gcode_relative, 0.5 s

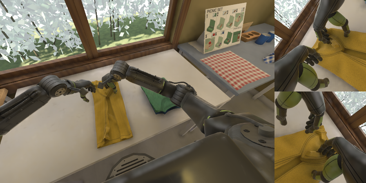R 539 -18 32, -2 -2 -100, 86 51 -2, 54, tips 15 12 124, 21 81 125, 4 81 125, -13 82 122, -28 84 109. L 524 100 44, 0 -2 -100, -83 56 -1, 51, tips 15 -14 124, 21 -80 125, 4 -80 125, -13 -80 122, -27 -82 110. Base. Head -20 52. Camera 94 -25 546, 58 -21 -79, -34 -94 0

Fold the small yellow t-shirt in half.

T1 G91 G1 X25.0 Y-8.2 Z-1.3 A0.1 B-0.1 C-0.9 S53.7
T2 G91 G1 X14.6 Y-13.3 Z-11.7 A0.2 B-0.2 C2.5 S51.4
